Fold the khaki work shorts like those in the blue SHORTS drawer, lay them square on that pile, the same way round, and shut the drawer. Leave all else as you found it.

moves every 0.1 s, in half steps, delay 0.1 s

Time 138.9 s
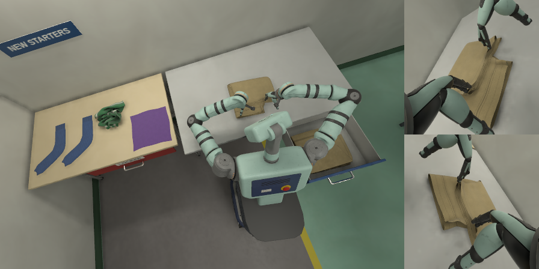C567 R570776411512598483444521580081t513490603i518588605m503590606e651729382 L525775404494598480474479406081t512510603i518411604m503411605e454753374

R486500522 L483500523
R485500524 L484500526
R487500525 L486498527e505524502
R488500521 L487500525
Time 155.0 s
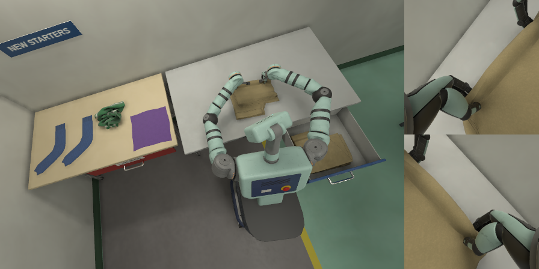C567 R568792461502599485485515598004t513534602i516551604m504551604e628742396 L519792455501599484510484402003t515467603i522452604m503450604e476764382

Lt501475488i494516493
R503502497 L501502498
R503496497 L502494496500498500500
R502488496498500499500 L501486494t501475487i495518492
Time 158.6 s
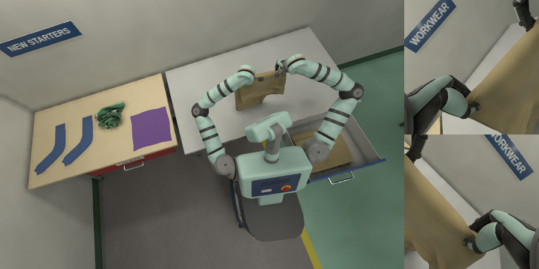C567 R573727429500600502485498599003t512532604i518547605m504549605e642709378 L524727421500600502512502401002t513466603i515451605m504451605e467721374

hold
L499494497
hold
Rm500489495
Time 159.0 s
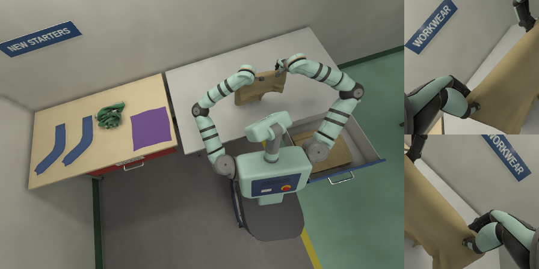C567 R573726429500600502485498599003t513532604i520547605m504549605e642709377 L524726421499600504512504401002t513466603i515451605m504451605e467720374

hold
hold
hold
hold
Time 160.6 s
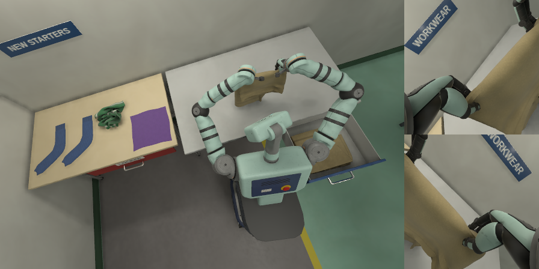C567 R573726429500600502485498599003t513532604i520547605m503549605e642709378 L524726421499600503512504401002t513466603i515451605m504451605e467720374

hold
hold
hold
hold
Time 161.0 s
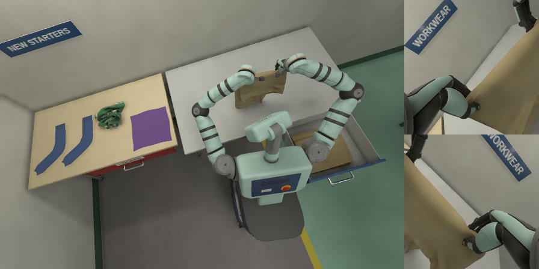C567 R573726429500600502485498599003t513532604i520547605m503549605e642709378 L524726421499600503512504401002t513466603i515451605m504451605e467720374

hold
hold
hold
hold
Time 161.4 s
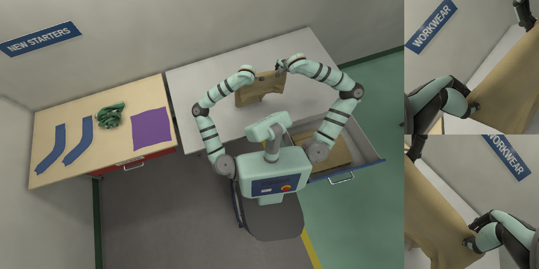C567 R573726429500600502485498599003t513532604i520547605m503549605e642709378 L524726421499600503512504401002t513466603i515451605m504451605e467720374

hold
hold
hold
hold
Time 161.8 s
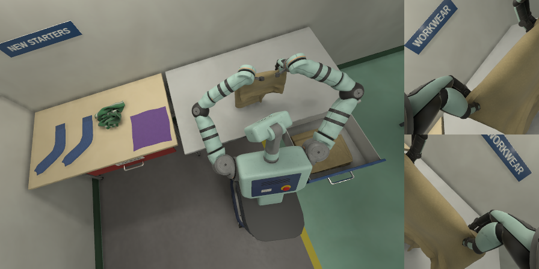C567 R573726429500600502485498599003t513532604i520547605m503549605e642709378 L524726421499600503512504401002t513466603i515451605m504451605e467720374

hold
hold
B498500500
B491499501
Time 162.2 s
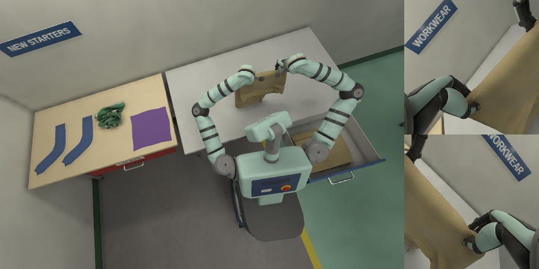C567 R573726429500600502485498599003t513532604i520547605m503549605e642709377 L524726421499600503512503401002t513466603i515451605m504451605e467720374

B479497503
B467495505
B457494506
B448493507
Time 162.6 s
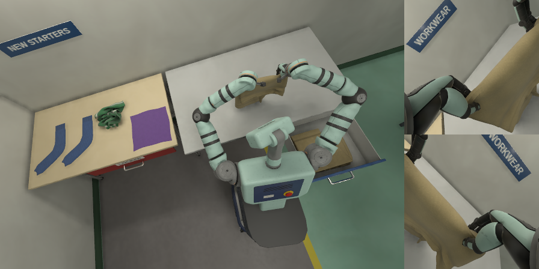C567 R574726418500600502484498599003t513532604i520547605m503549605e644708369 L526726411499600503513503401002t513466603i515451605m504451605e469720365

B442492507
B439491508
R500496500 B439491508
B440492508
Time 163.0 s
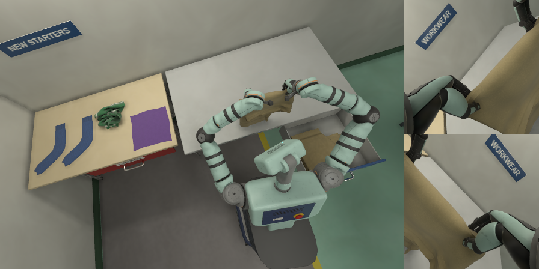C567 R579726390500600502481498598003t513532604i520547605m503549605e650709342 L531726381499600504516504401002t513466603i515451605m504451605e475720332

B445492507
B453493506
B462495505
B472496504
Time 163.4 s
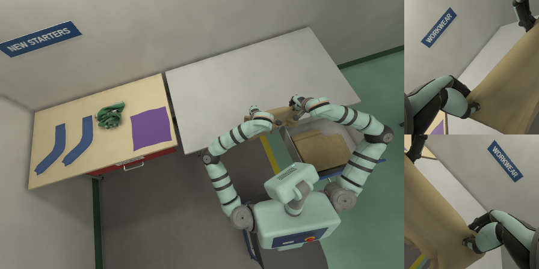C567 R583725369499600503479497598003t513532604i520547605m503549605e654709323 L535725359499600504517504402002t513466603i515451605m504451605e480721309

Rt504529485 B484498502
B493497501
B493487503
B486474505
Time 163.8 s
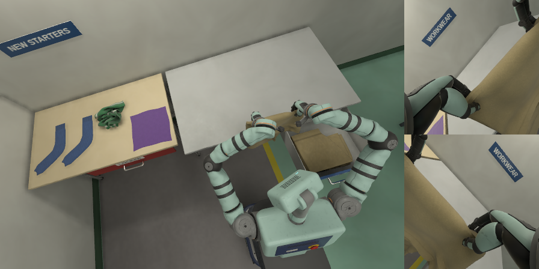C567 R584726366500600502479498598003t513532604i520547605m503549605e657709319 L536727355500600503518503402002t513466603i515451605m504451605e483721304

B479464507
L518486484502500501500 B476460508
B478462507
B483471505
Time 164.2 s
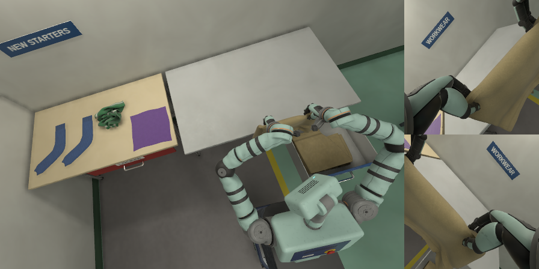C567 R600725359499600503477497597003t513532604i520547605m503549605e670708315 L552725347499600504520504402002t513466603i515451605m504451605e495720297

L486504507 B491484503
B497492501
R487496499501500498500 Lm500511495 B500489501
R502494495 B501479501
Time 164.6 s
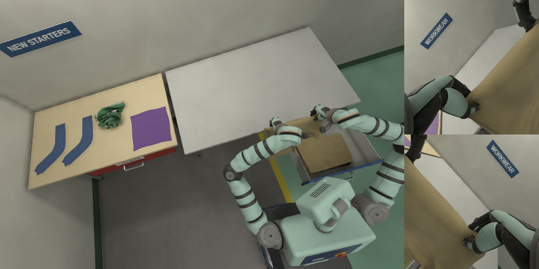C567 R604726358500600502476498597003t513532604i520547605m503549605e677709313 L556726346500600503521503402002t513466603i515451605m504451605e504721293

B500469501
B500459502
B500450502
B501444503
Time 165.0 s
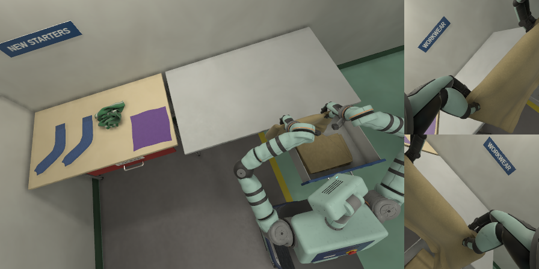C567 R622725362500600503475497597003t513532604i520547605m503549605e696709318 L575726350499600504522504402002t513466603i515451605m504451605e522720297

B501440503
B500436503
B500435503
B501436503
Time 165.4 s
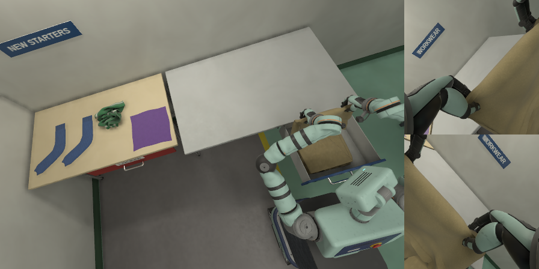C567 R648726369500600503474497597003t513532604i520547605m503549605e722709325 L600726356499600503523503403002t513466603i515451605m504451605e548720303

B501439503
B500442503
B500448502
B500456502
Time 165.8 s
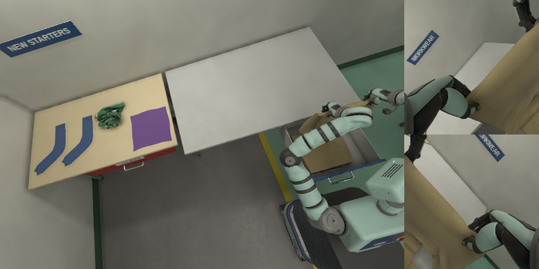C567 R670726375499600502474498596003t513532604i520547605m503549605e741709331 L622726362499600503523503403002t513466603i515451605m504451605e567720307

B500466501
B500476501
B500486501
hold
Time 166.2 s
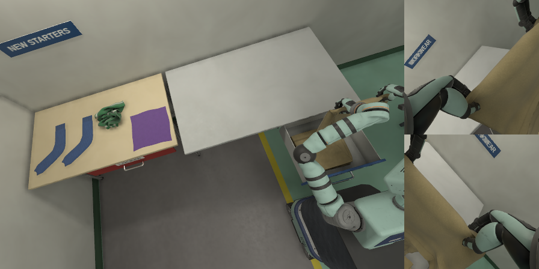C567 R683726378499600502473497596003t513532604i520547605m503549605e756708335 L635726365499600503524503403002t513466603i515451605m504451605e583721311

Lt504474486
hold
hold
hold
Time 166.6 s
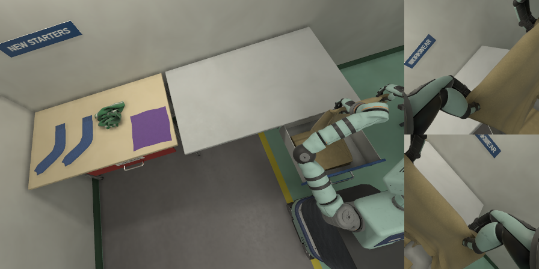C567 R682726378500600503473497596003t513532604i520547605m503549605e757709335 L635726365499600503524503403002t513466603i515451605m504451605e584720311

hold
hold
R497496497
hold
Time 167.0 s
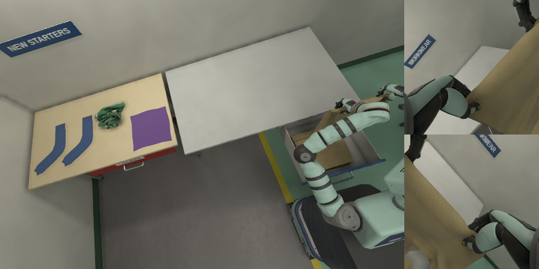C567 R682726378499600503473497596003t513532604i520547605m503549605e757709335 L635726365499600503524503403002t513466603i515451605m504451605e583720311

hold
hold
hold
hold
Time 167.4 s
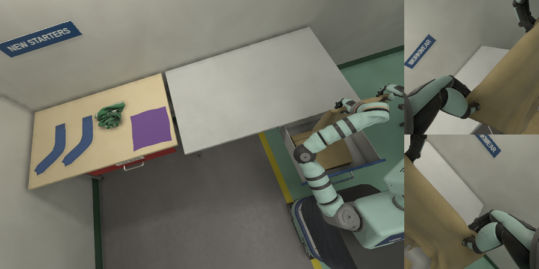C567 R682726378499600503473497596003t513532604i520547605m503549605e756709335 L635726365499600503524503403002t513466603i515451605m504451605e583720311

hold
hold
hold
hold
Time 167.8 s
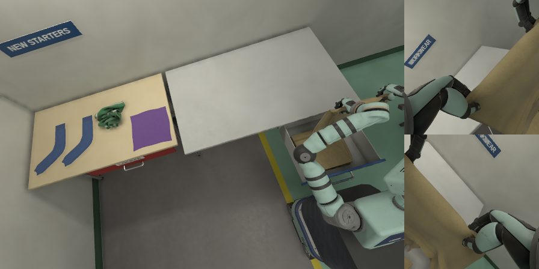C567 R682726378499600503473497596003t513532604i520547605m503549605e756709335 L635726365499600503524503403002t513466603i515451605m504451605e583720311

hold
hold
hold
hold
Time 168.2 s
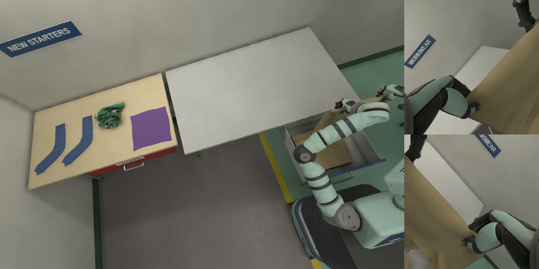C567 R682726378499600503473497596003t513532604i520547605m503549605e756709335 L635726365499600503524503403002t513466603i515451605m504451605e583720311

hold
hold
hold
hold
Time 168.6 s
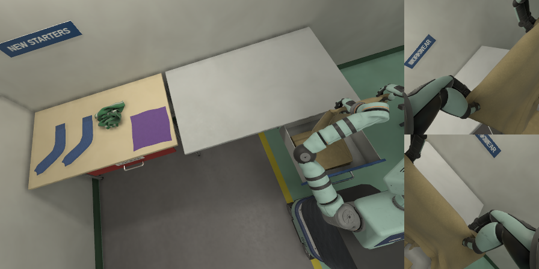C567 R682726378499600503473497596003t513532604i520547605m503549605e756709335 L635726365499600503524503403002t513466603i515451605m504451605e583720311

hold
hold
hold
hold
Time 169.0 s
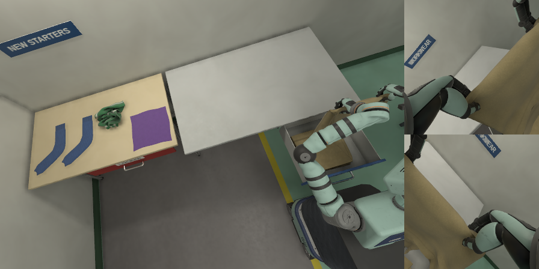C567 R682726378499600503473497596003t513532604i520547605m503549605e756709335 L635726365499600503524503403002t513466603i515451605m504451605e583720311

hold
hold
hold
hold
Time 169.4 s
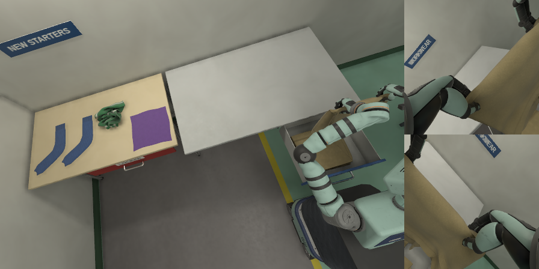C567 R682726378499600503473497596003t513532604i520547605m503549605e756709335 L635726365499600503524503403002t513466603i515451605m504451605e583720311

hold
hold
hold
hold
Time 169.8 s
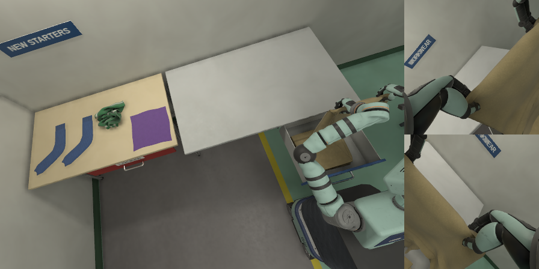C567 R682726378499600503473497596003t513532604i520547605m503549605e756709335 L635726365499600503524503403002t513466603i515451605m504451605e583720311

hold
hold
hold
hold
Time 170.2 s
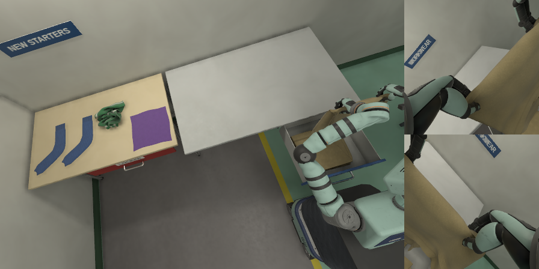C567 R682726378499600503473497596003t513532604i520547605m503549605e756709335 L635726365499600503524503403002t513466603i515451605m504451605e583720311

hold
hold
hold
hold
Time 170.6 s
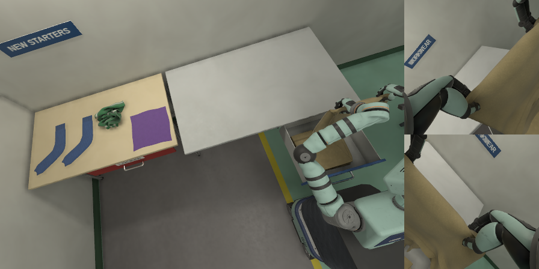C567 R682726378499600503473497596003t513532604i520547605m503549605e756709335 L635726365499600503524503403002t513466603i515451605m504451605e583720311

hold
hold
R497490501502500501500 L495490502502500501500
R494482508506500501500 L492482508505500502500
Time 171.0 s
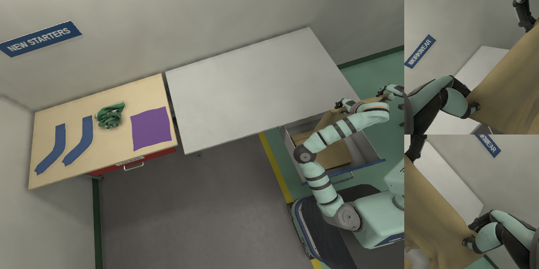C567 R682725378499600503473497596003t513532604i520547605m503549605e756709335 L634725365499600504524504403002t513466603i515451605m504451605e584720311

R489474515510500502500 L489476515510500502500
R485468519514500504500 L485468519512500503500
R482466527515500505500 L482466527514500504500
R480468530517498505500 L482468531516500503500
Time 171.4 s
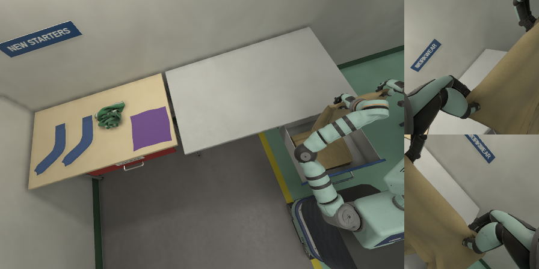C567 R679719384497599512473488596003t513532604i520547605m503549605e753708337 L631719371497599512523512404002t513466603i515451605m504451605e585721312

R481478533517498505500 L479478532516500503500
R480488535517500505500 L478486534517500505500e513540521
R479494537518500504500 L477492536517500505500i501520490e511542520
R478496539518500504500 L478496539518498504500
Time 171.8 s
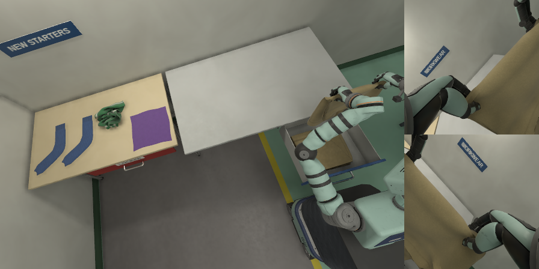C567 R675717391493597522474477594003t513532604i520547605m503549605e750709338 L627717378494597522523523405002t513466603i515451605m504451605e587726315

R480496539517500505500 L478498539518498504500
R478498539517500505500 L480496539517500505500
R478498540517500505500 L479496541517500505500i497520491
R479498543517500505500 L479496541518500504500
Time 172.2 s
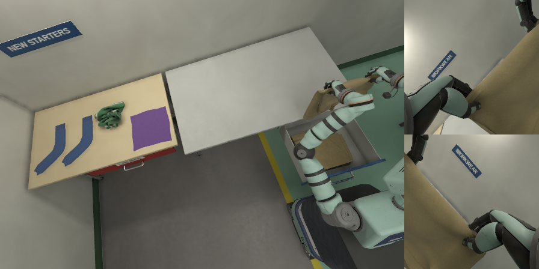C567 R669717403490593536475463589003t513532604i520547605m503549606e745713342 L621716390491593535522536410002t515466603i519452605m504451605e588733317

R479496543517500505500 L477498542518500504500
R479496543517500505500 L479498543517502505500i499521490
R481498544516500503500 L481498542515502505500t503473486i500521490
R481498542515500505500 L481498542516500503500
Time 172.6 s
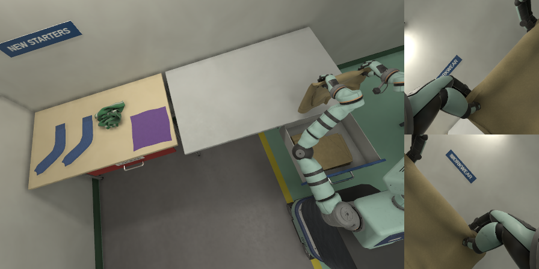C567 R665717413487588545476453585003t513532604i520547605m503549606e741716345 L617717400488589545521546414002t514466603i518452606m504451605e587735318

R484496541515500505500 L481498542516500503500
R483498543515500505500 L483498543516500503500
R483500543515500505500 L484500541514500502500
R484504541514500504500e470512509 L484502541514500504500
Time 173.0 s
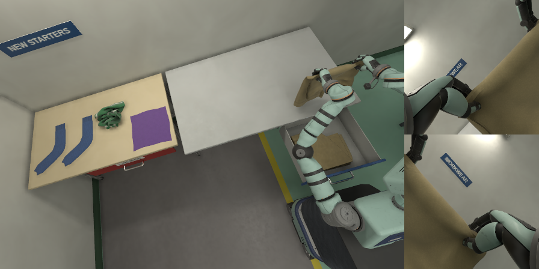C567 R661717423485583554478444580003t513532604i520547605m503549606e735720347 L613717411486583554520556419002t515466604i518451606m504451605e588737318

R484506541514500504500 L486504542514500504500
R486506542514500504500 L486506542514500502500
R485508544514500504500 L486508542514502502500
R485510544514500504500 L486510542514502502500
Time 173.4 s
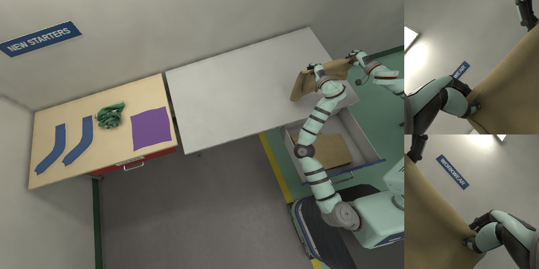C567 R656719435483576562479436574003t513533604i520547605m503549606e727723349 L609719423484577562518564426002t515466603i518451606m504451605e591738320

R486512542512500503500 L486512542513500501500
R487512540511500505500 L486512542512500503500
R488510536512500503500 L487508538512500503500
R490510533510500502500 L492508532511500500500
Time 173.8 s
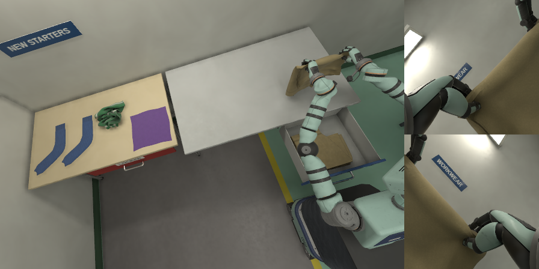C567 R653722446481571568481430568003t512533604i520547605m503549606e718727350 L605723433482571568516571431002t515466603i518451606m504451605e596738321

R494508524507500503500 L495506522
R496504514505500502500 L494502513504500500500
L499498502
R502496496 L501496494
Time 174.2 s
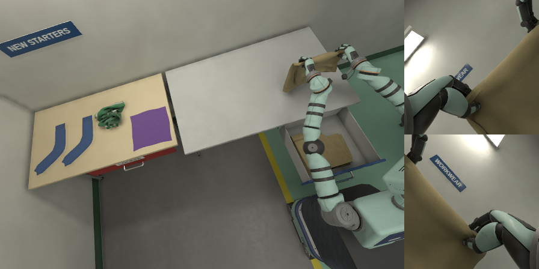C567 R652724451480569570481427566003t512533604i520547605m503549606e712729349 L604724438482569570516573433002t515466603i518451606m504451605e602736322

hold
R501496492502500501500
hold
R503498493
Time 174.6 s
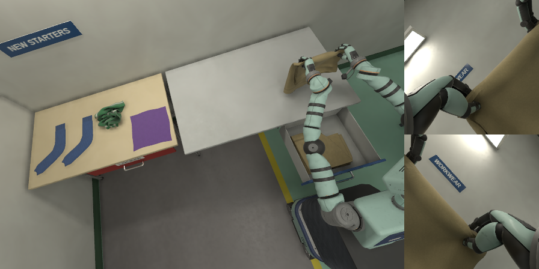C567 R652724451480568570482427566003t512533604i520547605m503549606e712729349 L604724438482569571516573433002t515466603i518451606m504451605e601736322

hold
hold
L501496492502500501500
R504496491
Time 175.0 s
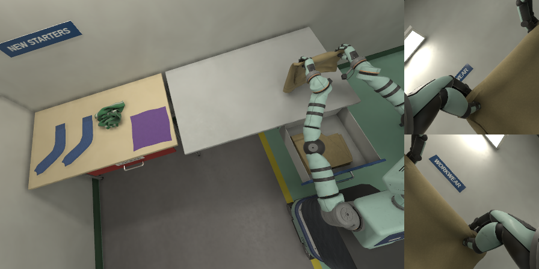C567 R652724451480568570482427566003t512533604i520547605m503549606e712729349 L604724438482568571516573434002t515466603i518451606m504451605e601736322

R505496489
hold
hold
hold
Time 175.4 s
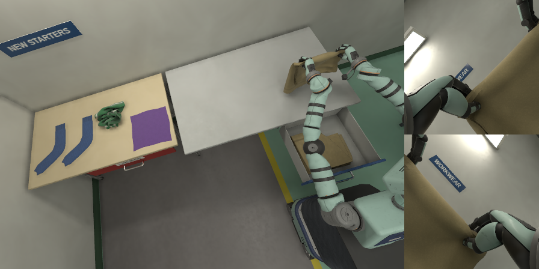C567 R652724450480568570482427566003t512533604i520547605m503549606e714729349 L604724438482568571516573434002t515466603i518451606m504451605e601736322

hold
R503498493
R504498486 L501498487
R507500479 L504502480
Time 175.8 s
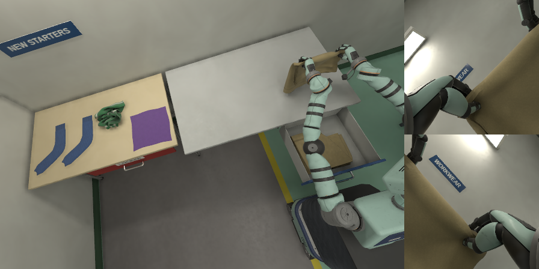C567 R652724450480568570482427566003t512533604i520547605m503549606e715730350 L604724438482568571516573434002t515466603i518451606m504451605e600737322

R509504471 L507504470
R509506465 L510506463
R511510461e538502504 L509508460e463524490
R512512457 L510510458
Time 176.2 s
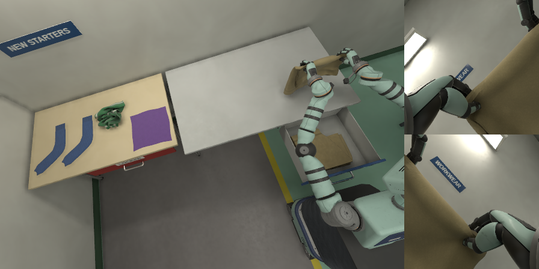C567 R654726444480568571482426565003t512533604i520547605m503549606e722730351 L606726432482568571516573434002t515466603i518451606m504451605e594742321

R511512455 L511512455
R511514457 L511516457
R511516461 L509518460
R510520463 L509518460
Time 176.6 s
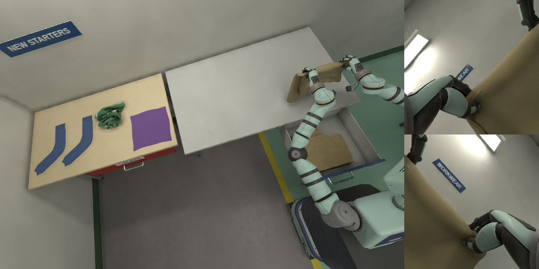C567 R656730434480568571482426565003t512533604i520547605m503549606e734732351 L608730422482568571516574434002t515466603i518451606m504451605e584749318

R510520463 L511520461
R511520461 L510522463
R510522463 L507522464
R509524465 L510522463e483522488
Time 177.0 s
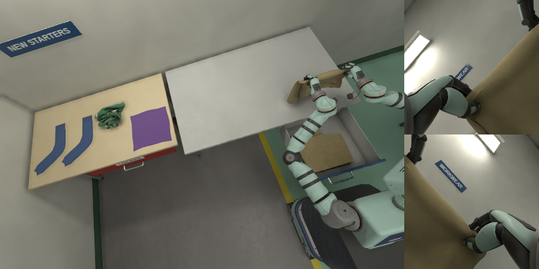C567 R659736427480568571482426565003t512533604i520547605m503549606e740735351 L610736414482568571516574434002t515466603i518451606m504451605e579756315

R508524462 L510524463e483520488
R510522463 L507522464
R510522463e516508498 L510522463
R510520463 L510522463
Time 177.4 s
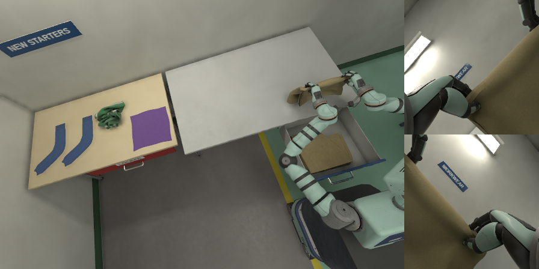C567 R660742419480568571482426565003t512533604i520547605m503549606e746737351 L612741406482568571516573434002t515466603i518451606m504451605e575761312

R510520463 L510522463
R510522463 L510522463
R510522463 L509522465
R509522465 L509522465
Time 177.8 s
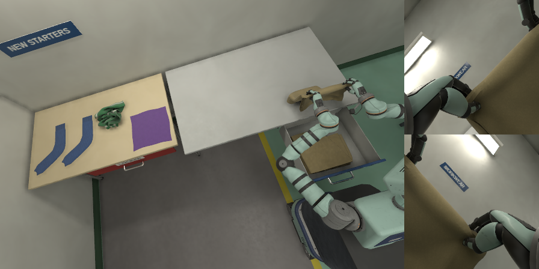C567 R663747411480568571482426565003t512533604i520547605m503549606e750740350 L614747399482568571516573434002t515466603i518451606m504451605e573767310

R508524466 L508524466
R508526468e507510499 L508526468e490520487
R507528470 L507528470e490518487
R506528472 L508528473
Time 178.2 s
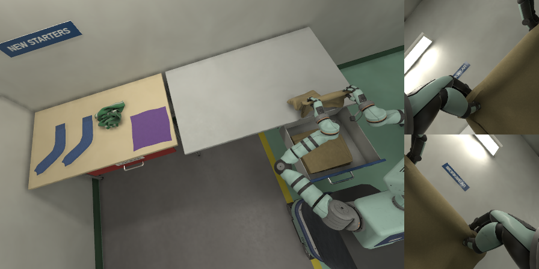C567 R664754404480568571482427565003t512533604i520547605m503549606e752742349 L616754392482568571516573434002t515466603i518451606m504451605e571772307

R507530475 L508530473
R509532475498500499500 L507532475498500499500
R506534476 L506534476
R506536476 L506534476498500499500
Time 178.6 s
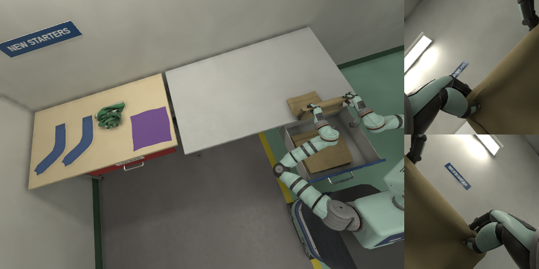C567 R666762399480568570481427566003t512533604i520547605m503549606e754747349 L617762387482569571516573433002t515466603i518451606m504451605e571778304

R505536478498500499500e502518501 L505536478e495520487
R505534478e500516500 L505536478498500499500e495518487
R505534478498500499500e500520500 L505534478e498520486
R504536480496500498500e500522500 L506534481497500501500
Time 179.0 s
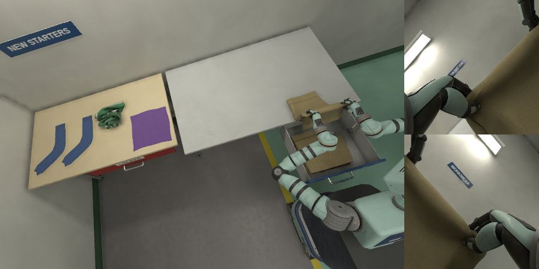C567 R667769395480569569481428567003t512533604i520547605m503549606e755750349 L618769383483569570517572433002t515466603i518451606m504451605e570782301

R504534482496500498500e498522499 L505536483496500500500
R504536482496500498500e498522499 L504536482496500498500
R504532482496500498500e498518499 L504532482496500498500
R504528486496500498500e497516501 L504528486496500500500
